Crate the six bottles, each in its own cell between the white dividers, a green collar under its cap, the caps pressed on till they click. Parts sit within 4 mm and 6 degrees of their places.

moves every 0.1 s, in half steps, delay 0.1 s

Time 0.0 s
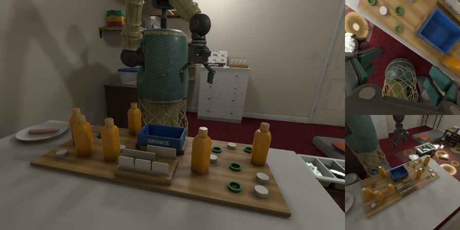C519 R527527449500600501400500492112e457391506

hold
R500500498500494500500
R498502494500486500500
R491506482500476500500
R480512465500468500460
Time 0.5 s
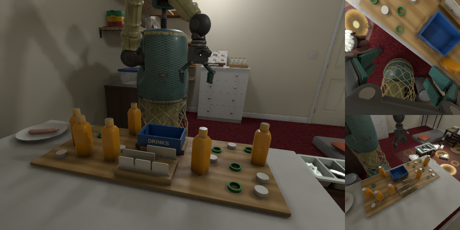C519 R526527447500600500402500482112e454392503

R468520447500462500460
R461526428500460500460
R454530416500462500469
R450534410498466500500e447550430
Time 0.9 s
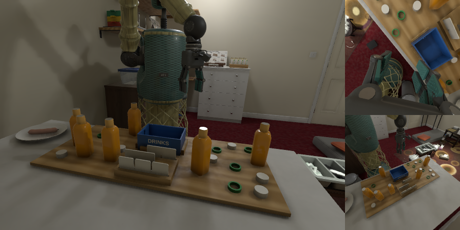C519 R520531435500600501409500458059e447397494

R448534406498468500500
R448534404498468500500
R450534404498470500500
R450536406498470500500
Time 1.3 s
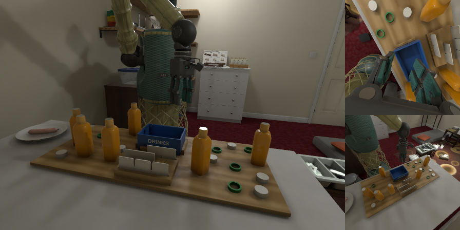C519 R509539415500600501423500437048e436409479

R448534406498470500500
R448534406498470500500e456566448
R448536406498470500500e460568448
R448536406498468500500e466570452
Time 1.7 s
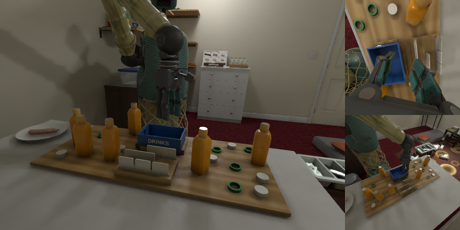C519 R497547394500600501439501421048e427422467

R450536406498466500500e470572457
R452536410498466500500e474574459
R456534418498464500500e478568463
R463528430498464500500e483560469
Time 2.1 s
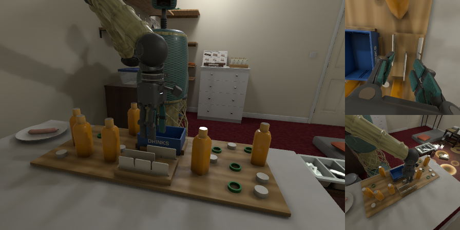C519 R486555375500600501461501408048e420438457

R474522447498474500500e491548478
R482520463498486502500e497534486
R491512480
R498504492498498500500
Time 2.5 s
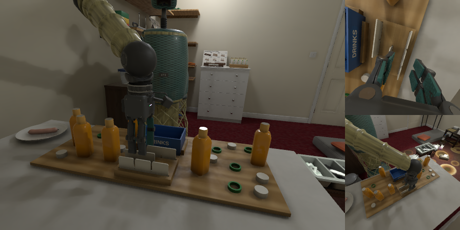C519 R480560364500600501477501403048e417451451

hold
hold
hold
hold
hold
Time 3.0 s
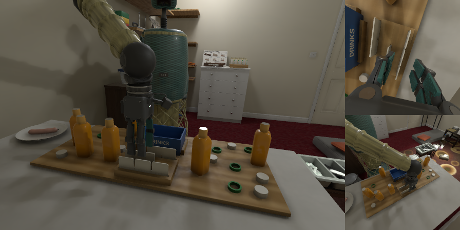C519 R480560364500600500477500403048e417450451

R502498500
R502498500
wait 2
R502506502
R504516504500498500500
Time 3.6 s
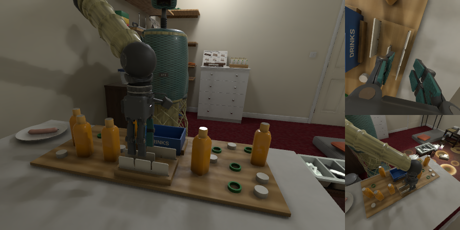C519 R481560364500600500477500403048e417450451

R504526502
R502532500
R500538500
R500540500
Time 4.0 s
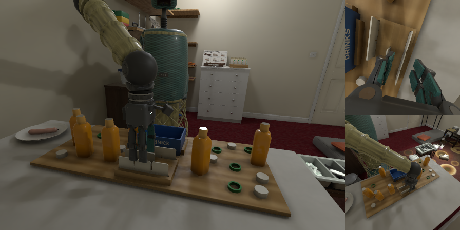C519 R481566364500600500478500402048e418453450

R500532500
R502524502
R502512502
hold
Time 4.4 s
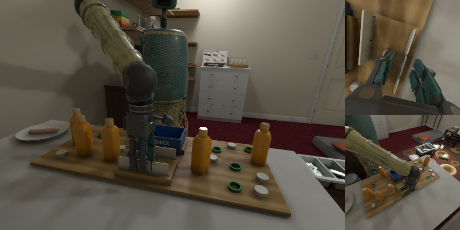C519 R481573364500600500478500402048e419456449

hold
R500498500500500500460
R500500500500500500460
R500500500500500500460
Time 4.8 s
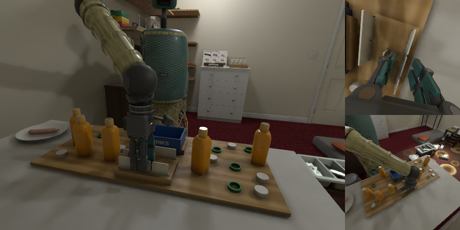C519 R481573364500600500478500402031e419457449

hold
hold
hold
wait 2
R502474502
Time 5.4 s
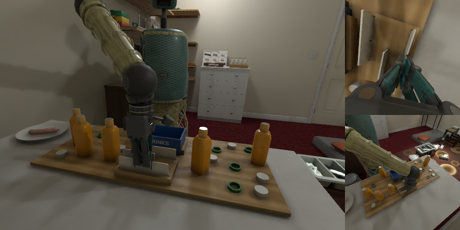C519 R481573364500600500478500402002e419457449

R502448504
R503422516e483454521
R508414536e479440529
R513426563e478428537
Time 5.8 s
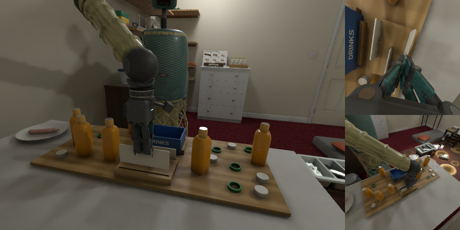C519 R482561366500600500478500402002e418451451

R518446587e480426539
R523466601e484432539
R523480605e488440538
R523494607e494448534
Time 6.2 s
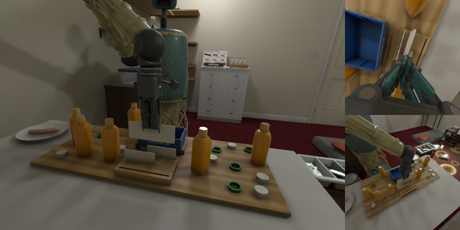C519 R486550385500600499478499402002e414435459

R523502607e499452532
R523510603e505460528
R522514595
R517516571
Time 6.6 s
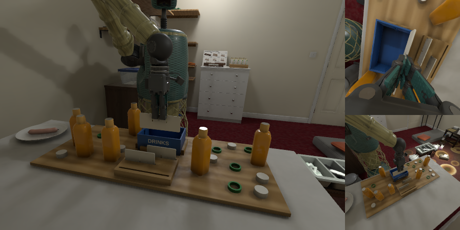C519 R491551407500600499478499402002e414424467

R510514545
R505510520
hold
hold
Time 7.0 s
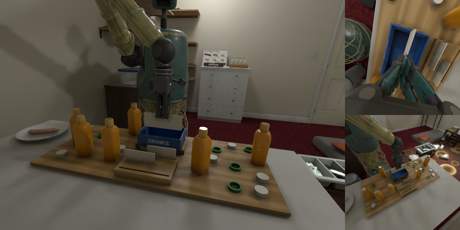C519 R493553415500600500478500402002e416420469

R500500500
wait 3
R500500500
hold
hold
R500506500500498500500
R502512500
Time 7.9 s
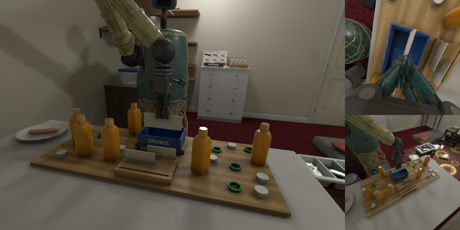C519 R493554415500600500478500402002e416421469

R502518500
R502522500
R500524500
R500526500
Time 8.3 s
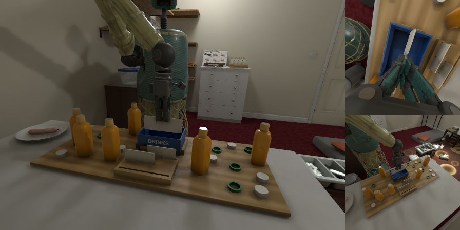C519 R493557415500600501479500402002e417423467

R500528500
R502530500e505516486
R502532500
R500534500
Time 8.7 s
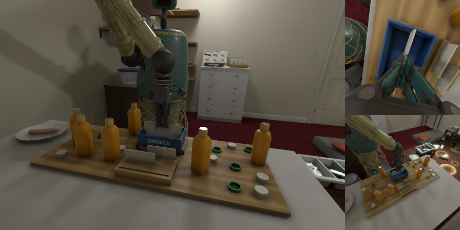C519 R493563415500600500479500402002e419426465

R500534502
R500530502
R500520500
R500510500500500500514
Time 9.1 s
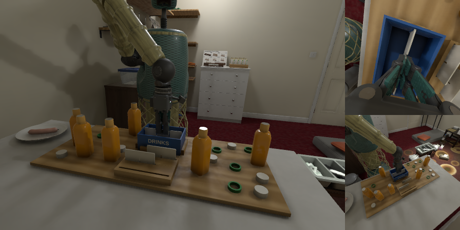C519 R493571415500600500479500402002e421429462

hold
hold
hold
hold
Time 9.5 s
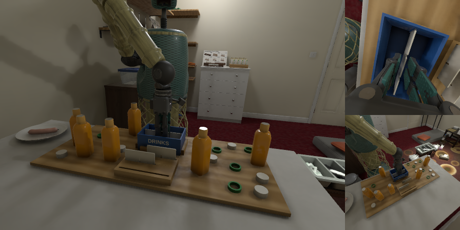C519 R493572415500600500479500402020e422430462

hold
R500478500
R500458496500500500516
R501450476
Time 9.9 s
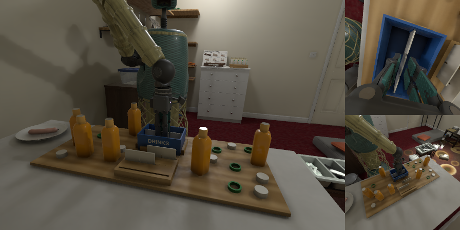C519 R493569415500600500479500402020e421429462

R502458452e482506499
R504474422500500500500e487528483
R502488404e497544472
R503500400
